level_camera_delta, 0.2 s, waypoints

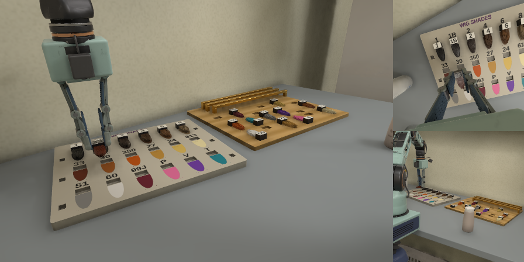R -206 195 438, -3 100 7, 89 0 46, 23. Base. Camera 275, -1 40 92, 100 4 0

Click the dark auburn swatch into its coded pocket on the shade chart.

R466510491500500501477
